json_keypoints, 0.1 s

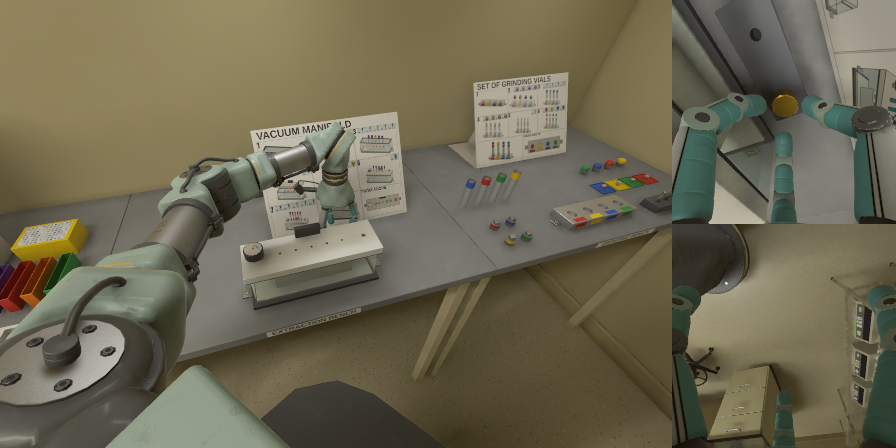R 333 -430 441, 0 0 -100, 14 -99 0, 142, tips 0 -84 145, 73 42 146, -72 42 146. L 566 386 71, -1 0 -100, 52 85 0, 38, tips 0 27 146, 23 -14 147, -23 -13 147. Base. Head 35 42. Camera 94 48 612, 60 43 -68, 58 -82 0
{"right": {"points": [332.4, -430.2, 561.5, 321.3, -350.2, 441.3, 344.5, -510.6, 441.6], "thumb": [0.0, -83.7, 145.5], "index": [73.0, 41.6, 145.5], "middle": [-72.4, 42.3, 145.8]}, "left": {"points": [567.1, 386.3, 190.7, 581.4, 410.6, 70.6, 551.4, 361.6, 70.8], "thumb": [0.0, 26.6, 146.4], "index": [23.3, -13.6, 146.6], "middle": [-23.2, -13.4, 146.6]}, "base": [0.0, 0.0, 0.000], "head": [0.615, 0.740]}

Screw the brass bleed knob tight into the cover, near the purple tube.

{"right": {"points": [332.6, -430.3, 561.5, 321.5, -350.2, 441.4, 344.6, -510.6, 441.6], "thumb": [0.0, -83.8, 145.4], "index": [73.1, 41.6, 145.4], "middle": [-72.4, 41.5, 145.8]}, "left": {"points": [567.8, 387.0, 187.6, 582.1, 411.3, 67.5, 552.0, 362.2, 67.7], "thumb": [0.0, 27.5, 146.2], "index": [23.5, -13.8, 146.7], "middle": [-23.1, -13.6, 146.5]}, "base": [-0.1, -0.2, 0.000], "head": [0.616, 0.740]}
